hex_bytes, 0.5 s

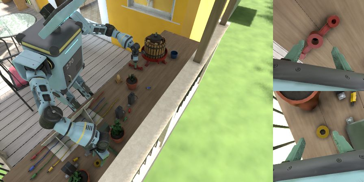R -250 1075 287, -29 92 -28, -70 -1 71, 72. L -9 1100 1246, 0 100 -1, 3 -1 -100, 72. Base. Camera 1168, 0 78 63, 100 0 0

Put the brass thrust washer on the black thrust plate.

74D7F99DB7E97EB84A57A800800800800800800580800800800
